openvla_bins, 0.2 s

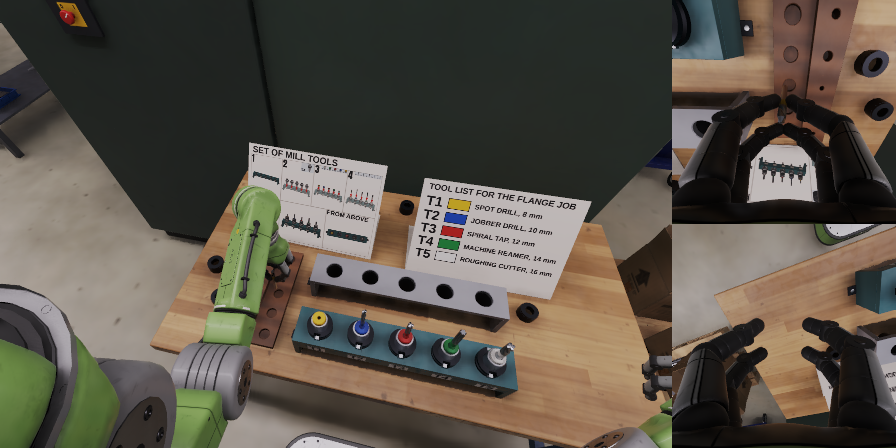R 599 303 582, 0 62 78, -88 -38 30, 40, tips 19 -28 147, 18 28 147, -18 28 146, -18 -28 146. L -156 121 835, 0 61 79, -98 -17 13, 3, tips 18 8 147, 18 -11 147, -18 -7 146, -18 6 146. Base. Camera 885, 0 -62 -79

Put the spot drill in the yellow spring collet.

128 128 128 128 128 128 81 128 128 128 128 128 128 128 128 128 128 128 128 159 130 104 128 128 128 0 128 128 128 128 128 128 128 128 128 128 128 128 128 128 128
